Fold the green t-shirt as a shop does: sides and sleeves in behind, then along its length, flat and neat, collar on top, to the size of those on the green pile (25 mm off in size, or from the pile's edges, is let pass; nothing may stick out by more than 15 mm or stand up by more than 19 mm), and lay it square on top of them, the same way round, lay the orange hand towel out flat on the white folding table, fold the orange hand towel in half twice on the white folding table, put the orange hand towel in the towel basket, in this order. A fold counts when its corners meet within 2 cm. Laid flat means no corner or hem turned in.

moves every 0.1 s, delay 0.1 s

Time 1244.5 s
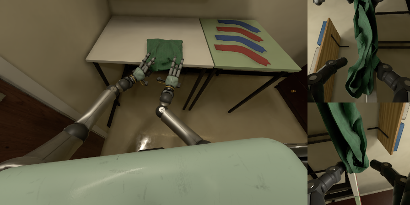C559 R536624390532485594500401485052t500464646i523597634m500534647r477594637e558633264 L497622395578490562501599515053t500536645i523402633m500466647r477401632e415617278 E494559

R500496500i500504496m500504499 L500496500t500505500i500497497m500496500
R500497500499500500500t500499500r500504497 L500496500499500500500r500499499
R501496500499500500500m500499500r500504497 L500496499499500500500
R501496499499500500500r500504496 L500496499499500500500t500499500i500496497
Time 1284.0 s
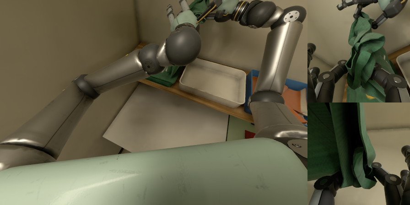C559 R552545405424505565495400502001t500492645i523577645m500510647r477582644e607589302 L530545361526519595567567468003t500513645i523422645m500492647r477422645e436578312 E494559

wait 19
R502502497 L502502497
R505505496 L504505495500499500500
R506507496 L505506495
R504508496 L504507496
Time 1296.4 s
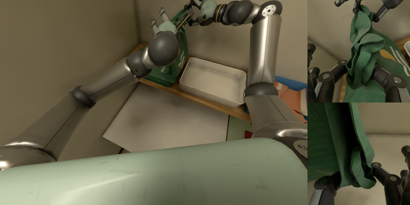C559 R538556412426522563479403510001t500492645i523577645m500510647r477582644e602585309 L517556368520527594571562467003t500513645i523422645m500492647r477422645e429588307 E494559

R504495495501500501500 L504495495501501500500
R506494494501500502500 L506494494
R506494494501500502500 L507493494502501500500
R506494494501500502500 L507493494502501500500
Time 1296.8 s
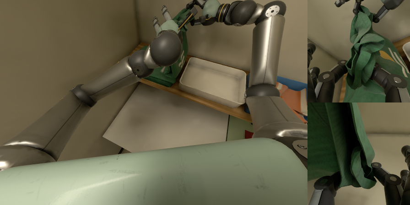C559 R541554410426520564482402509001t500492645i523577645m500510647r477582644e603585307 L519554366521526594570563467003t500513645i523422645m500492647r477422645e430586308 E494559

R507494494501499503500 L507493494
R507493494502499503500 L507492494501501500500
R507493494502500502500 L507491494502501500500
R507493493501500502500 L507491493502501500500
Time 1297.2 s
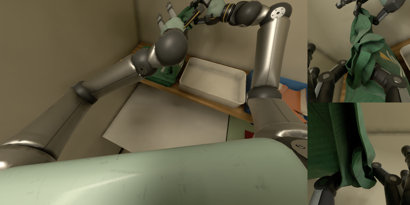C559 R544552408424515564485401506001t500492645i523577645m500510647r477582644e605586305 L523551364522524595570564468003t500513645i523422645m500492647r477422645e433583310 E494559

R508493493501500502500 L507491493501501500500
R507493493501500502500 L507492493501501500500
R507493494501500502500 L507492494
R506494494 L506492494501501500500
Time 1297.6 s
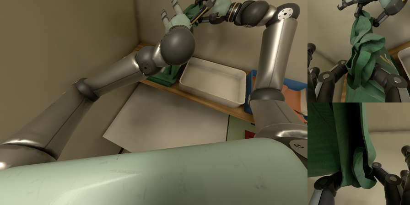C559 R548550407424513564488401506001t500492645i523577645m500510647r477582644e606587304 L526548362523523595569565468003t500513645i523422645m500492647r477422645e435581311 E494559

R505494494501500501500 L505492494
R504494495 L505493494
R504494495501500501500 L504493495501500500500
L502496496
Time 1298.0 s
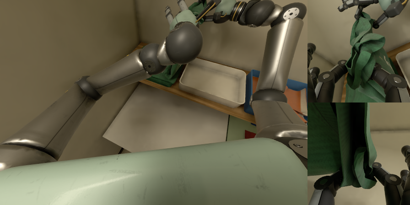C559 R550548405424511564489401505001t500492645i523577645m500510647r477582644e607587303 L529545361524522595568565468003t500513645i523422645m500492647r477422645e438579311 E494559

hold
hold
hold
hold
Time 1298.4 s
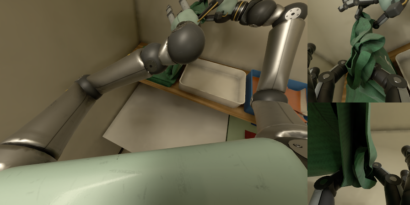C559 R551547405424510564490401504001t500492645i523577645m500510647r477582644e608587302 L530545361523522595568566468003t500513645i523422645m500492647r477422645e439578312 E494559

hold
hold
L499498498
hold
R499499498
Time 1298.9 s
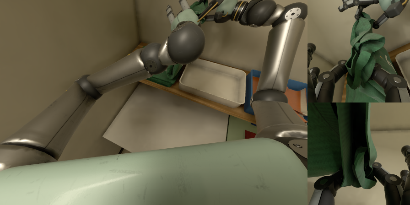C559 R551547405424510564490401504001t500492645i523577645m500510647r477582644e608587302 L530545361523522595568566468003t500513645i523422645m500492647r477422645e439578312 E494559

hold
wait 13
R500501495 L500502495500500499500
R502504492 L501505492
R502505492 L501505492
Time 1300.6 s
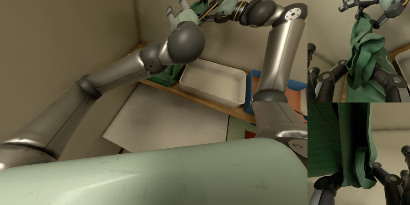C559 R551548404424510564490401504001t500492645i523577645m500510647r477582644e609588301 L530546360524522595569565468003t500513645i523422645m500492647r477422645e438578312 E494559

R500505495499501500500 L500505495
R496507499 L496507498
R492507501500500499500 L492508501499500499500
R489507502500499498500 L490508503499499499500
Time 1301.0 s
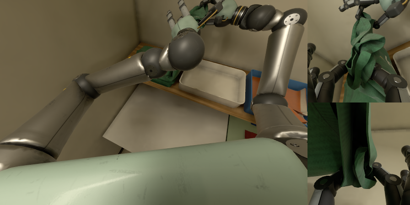C559 R551551403424511565490401506001t500492645i523577645m500510647r477582644e608590300 L530549359524522595569565468003t500513645i523422645m500492647r477422645e435578312 E494559

R489506503499500498500 L489506503499499499500
R489504503499500498500 L489505502499499499500
R490503503499500498500 L489505502
R489503503499500497500e492498508 L489504503499499500500
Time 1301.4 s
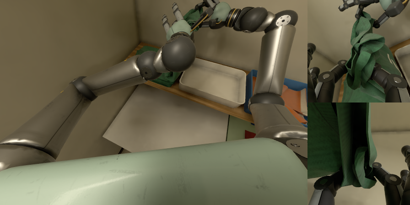C559 R547554405424514564487401507001t500492645i523577645m500510647r477582644e607589302 L526552361523523595570564468003t500513645i523422645m500492647r477422645e432580311 E494559

R489504503499500497500 L488504504498499500500
R488504503499500497500 L488505504498499499500
R489504503 L489506504499499499500
R490504503499500498500 L490504503499499499500
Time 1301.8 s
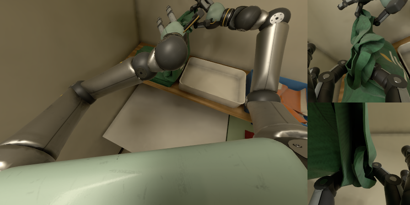C559 R543557407425518564483402508001t500492645i523577645m500510647r477582644e604589304 L521555363522525594570563467003t500513645i523422645m500492647r477422645e429584309 E494559

R491504502499500497500 L491504502
R492503502499500497500 L491505502499499500500
R492504502499500498500 L491505502499499500500
R492504501499500498500 L492504502499499499500
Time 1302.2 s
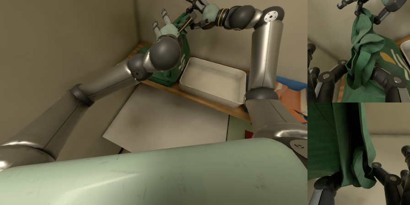C559 R540559409426522563480403510001t500492645i523577645m500510647r477582644e603588306 L518557365521527594571562467003t500513645i523422645m500492647r477422645e428586308 E494559

R492503501 L493503501499499499500
R495501500500500499500 L495502500
hold
hold
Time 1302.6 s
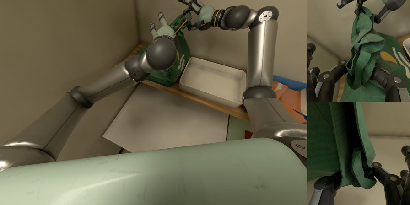C559 R537561410426524563478403511001t500492645i523577645m500510647r477582644e602588307 L516559366520528594572561467003t500513645i523422645m500492647r477422645e427588306 E494559

hold
hold
hold
hold
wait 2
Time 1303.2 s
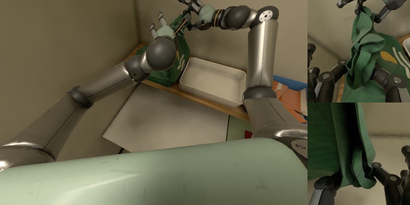C559 R538561410426524563478403511001t500492645i523577645m500510647r477582644e602587307 L516559366520528594572561467003t500513645i523422645m500492647r477422645e426588306 E494559

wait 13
R495503500499500498500 L496503500499499500500
R492508502499500497500 L492508502498499499500
R490510503499500496500 L490511503498499499500
R489511503498500496500 L490512503498499499500
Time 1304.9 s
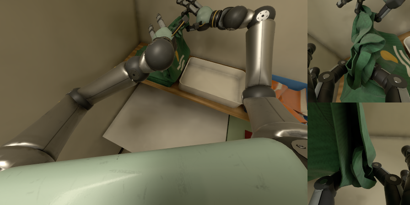C559 R536563411427527563475404512001t500492645i523577645m500510647r477582644e601587308 L514561367519530594572560466003t500513645i523422645m500492647r477422645e426589306 E494559

R489511503498500496500 L490512503498499500500
R490512503498500496500 L489513503497498500500
R489512504499500496500 L489514504497498499500
R488513504498500495500 L488514504497498499500
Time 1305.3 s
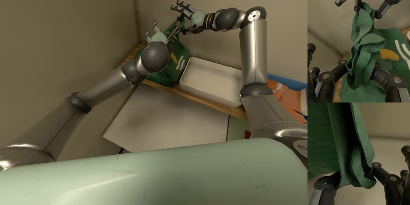C559 R532569413429533562470406515001t500492645i523577645m500510647r477582644e599586310 L510567369517533593573559466003t500513645i523422645m500492647r477422645e423593303 E494559

R487514504498501495500 L487514504497498499500
R486514504498500495500 L486514505497498499500
R487514505498500494500 L487515505497498499500
R488513505498500494500 L487515505497498499500
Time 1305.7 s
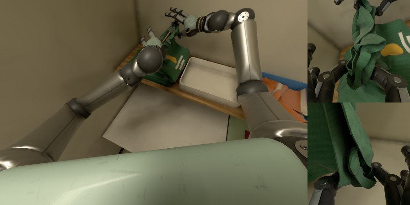C559 R527576416431540561463409518001t500492645i523577645m500510647r477582644e596585312 L504574372515537592575557465003t500513645i523422645m500492647r477422645e421598299 E494559

R487513504497500494500 L487514504497498499500
R487512504497500494500 L487514504497498499500
R487511504498500494500 L488512504497498499500
R488511504498500495500 L488512504497499499500
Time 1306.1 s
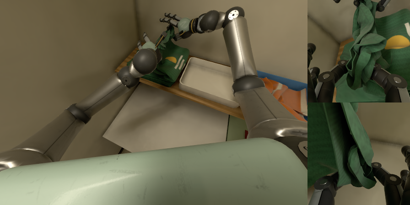C559 R521583419436549559454414521001t500492645i523577645m500510647r477582644e591582316 L499581375512542590576554464003t500513645i523422645m500492647r477422645e420604294 E494559

R489510503498501495500 L489511504497499499500
R489509503498501495500 L490511503497498500500
R489509503498500496500 L490510503498498500500
R490508503498500496500 L490509503498498499500
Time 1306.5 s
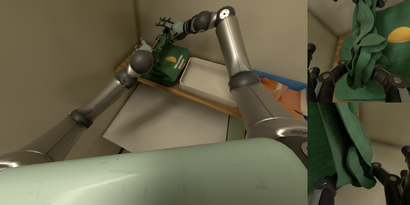C559 R517587421439554558449417524001t500492645i523577645m500510647r477582644e587581318 L495586377511545588577552464003t500513645i523422645m500492647r477422645e420607291 E494559

R494504501 L494505501
hold
Rm500453463 L499499498500500500500
hold
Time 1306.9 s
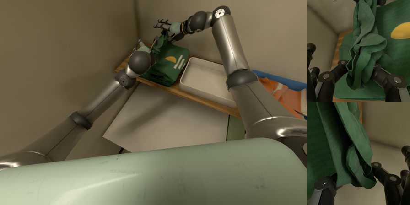C559 R516589422441557557447419525001t500492645i523577645m500510647r477582644e585579320 L493588378510547588578551464003t500513645i523422645m500492647r477422645e420609290 E494559

L500499498
hold
hold
hold
R498499499
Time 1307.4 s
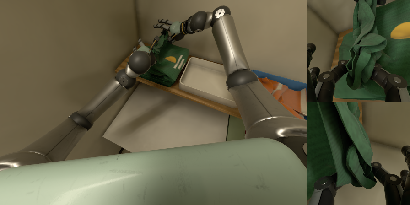C559 R516589422441557557447419525001t500492645i523577645m500510647r477582644e585579320 L493588378510547588578551464003t500513645i523422645m500492647r477422645e420609289 E494559

hold
hold
L499499499
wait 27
R496501500499500498500 L496502500499500499500
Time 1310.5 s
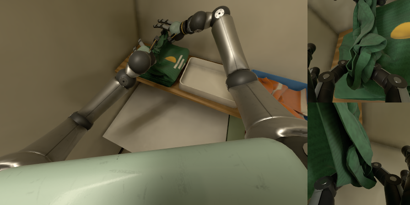C559 R515589422441557557447419525001t500492645i523577645m500510647r477582644e585579320 L493588378510547588578551464003t500513645i523422645m500492647r477422645e420609290 E494559

R493504501499499496500 L493505502498499499500
R491506502498499495500 L491507503497499499500
R490507503498500495500 L490507504497499500500
R489506503498500495500 L490509503497499500500
